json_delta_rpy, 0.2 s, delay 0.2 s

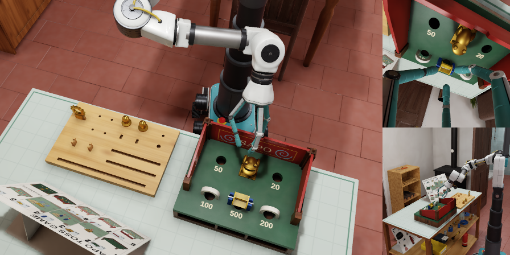R 570 -14 235, 51 -5 -86, 29 95 11, 38, tips 0 -25 200, 22 12 199, -22 13 200. Base. Camera 1144 -161 1241, -53 -2 -85, -7 100 2

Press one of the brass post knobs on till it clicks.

{"arm": {"position": {"x": -11.0, "y": -45.6, "z": -5.0}, "rotation": {"roll": 1.4, "pitch": -1.1, "yaw": -0.8}, "grip": 0.22}}
